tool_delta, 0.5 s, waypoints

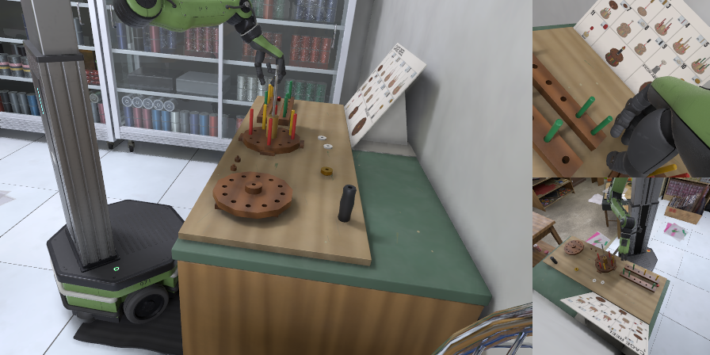R 25 273 1137, 0 100 -4, 99 1 15, 16, tips 15 31 124, 24 63 125, 6 62 126, -10 41 66. Base. Camera 1169, 3 48 88, 100 -7 0

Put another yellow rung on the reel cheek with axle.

R642534515499505466501t500500500i500500500m500501500r500500500 B500500500
